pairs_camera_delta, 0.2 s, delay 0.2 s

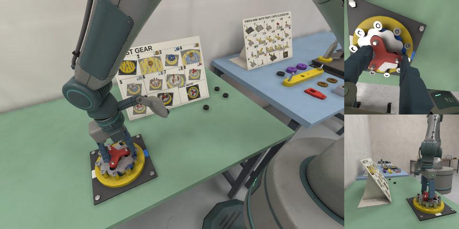R -142 112 510, 15 68 71, 90 -40 19, 65. Camera 499, -4 -72 -69

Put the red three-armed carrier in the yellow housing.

position x=+0 y=+0 z=+0 rotation rx=+0.0 ry=+0.1 rz=+0.0 grip=+15
